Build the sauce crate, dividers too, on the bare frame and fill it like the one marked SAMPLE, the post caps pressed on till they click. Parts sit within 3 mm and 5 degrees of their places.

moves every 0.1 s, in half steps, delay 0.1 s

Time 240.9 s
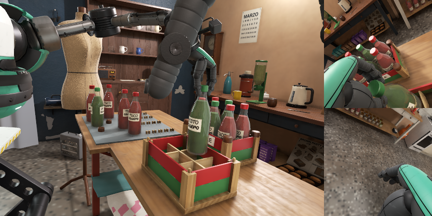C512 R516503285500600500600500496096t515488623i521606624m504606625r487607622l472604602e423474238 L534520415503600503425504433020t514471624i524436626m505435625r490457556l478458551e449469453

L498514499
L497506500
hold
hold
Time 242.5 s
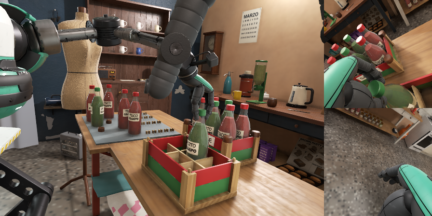C512 R516503285500600500600500496096t515488623i521606624m504606625r487607622l472604602e423474238 L535538415503600503425504433020t513471625i524437625m507435625r490457556l478458551e451476453

L497508500t501493498i499504499m500503499
Lt500501500i500499500m500499500
Lt500501500i500499500m501499500
Lt500502500i500498500m500498500
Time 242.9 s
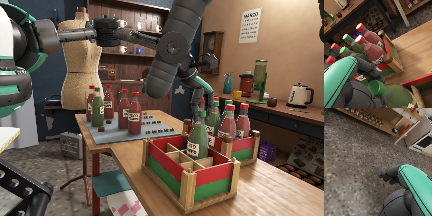C512 R515503285500600500600500496096t515488623i521606624m504606625r487607622l472604602e423474238 L535538415504600503426505433023t513473625i525435626m507433625r490457556l478458551e451477453

Lt500502500i499498500m500498500
Lt500506500i499495500m500494500r500501501l500501501
Lt501508500i499490499m500492500r500501502
Lt501506500i499492500m500495500r500502506l501502505
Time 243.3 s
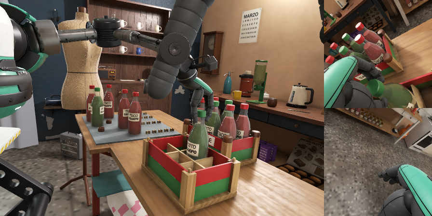C512 R516503285500600500600500496096t515488623i521606624m504606625r487607622l472604602e423474238 L534539415504600503426504433032t513477625i524431626m507429625r490458556l478459551e451477453

Lt501503500i500496500r500501505l501501503
Ll501501506
Lt501500500i500501500r500502503
Lr500502503l501501504
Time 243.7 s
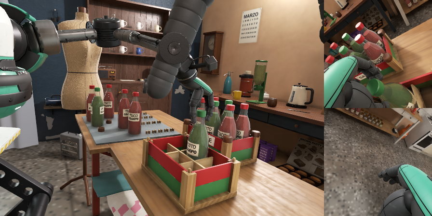C512 R516503285500600500600500496096t515488623i521606624m504606625r487607622l472604602e423474238 L534539415504600503426504433041t514481625i524425626m507425625r490459562l478460557e451477453

Lr500501503l500500502
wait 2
Lr500499501
hold
L500500500
hold
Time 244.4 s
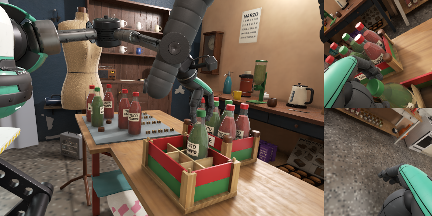C512 R516503285500600500600500496096t515488623i521606624m504606625r487607622l472604602e423474238 L534539415504600503426504433041t515481625i524425626m507425625r490460566l478461560e451477453

hold
L500478500
L500454500
L496434505e486470504
L489430511500502500500t500502500i500498500m499498500e479468514
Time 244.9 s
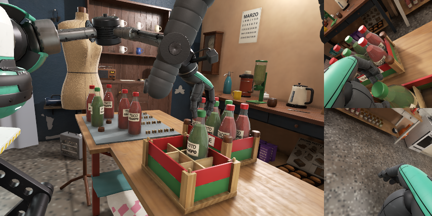C512 R516503285500600500600500496096t515488623i521606624m504606625r487607622l472604602e423474238 L534530415504600503425505434041t515481625i524425626m507425625r490460566l478461560e450474454

L468440531500506500500e462470536
L448456553500510500500i500499500e440476560
L432472571500512500500
L423486579500514500500
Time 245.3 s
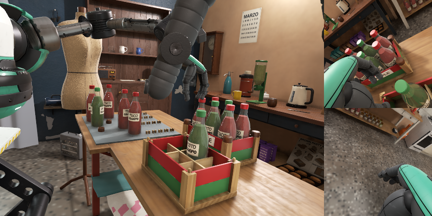C512 R516503285500600500600500496096t515488623i521606624m504606625r487607622l472604602e423474238 L523522427505600503421505439044t515483625i524424626m506424625r490460566l478461560e439469464

L420494579499514502500
L420494579500514503500
L421492581502514501500e390518559
L421492581500514500500
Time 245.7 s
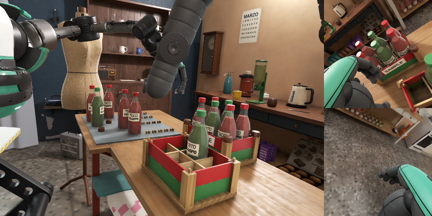C512 R516503285500600500600500496096t515488623i521606624m504606625r487607622l472604602e423474238 L509521441505600502416505446044t515483625i524424626m506424625r490460566l478461560e418472480

L420494579499514502500
L420494579500514503500
L421494581502514501500
L421494581500514500500
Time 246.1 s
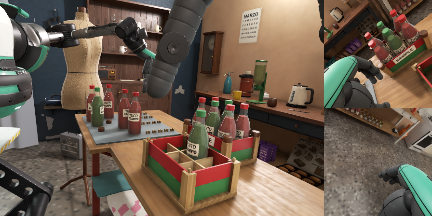C512 R516503285500600500600500496096t515488623i521606624m504606625r487607622l472604602e423474238 L490519460505600502410506456044t515483625i524424626m506424625r490460566l478461560e393482487

L421496581499514502500
L421496581500514503500
L421496581502514501500
L421496581500514500500e414556470
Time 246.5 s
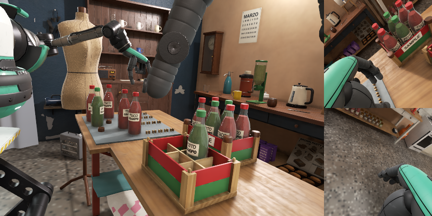C512 R516503285500600500600500496096t515488623i521606624m504606625r487607622l472604602e423474238 L476519474505600502407505465044t515483625i524424626m506424625r490460566l478461560e371493485

L421496581499514502500e421556468
L421498581499514502500e435552466
L420498582502514501500e448544466
L420498579502516501500e456540468
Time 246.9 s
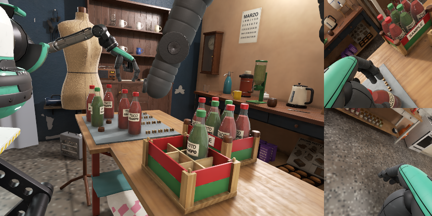C512 R516503285500600500600500496096t515488623i521606624m504606625r487607622l472604602e423474238 L458519493505600501403505475044t515483625i524424626m506424625r490460566l478461560e357504478

L420498579502516501500e470530474
L421500581500514503500e476526479
L421500581500514503500
L421500581500514500500
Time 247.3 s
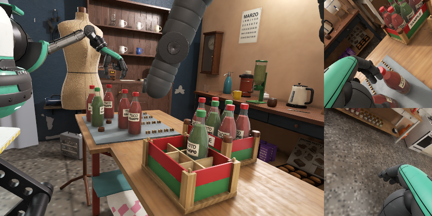C512 R516503285500600500600500496096t515488623i521606624m504606625r487607622l472604602e423474238 L443519507505600500401505485044t515483625i524424626m506424625r490460566l478461560e351510473

L421500581500514500500
L421500581502514501500e502500501
L423502579502514501500e508498506
L425506576500514500500e509496507
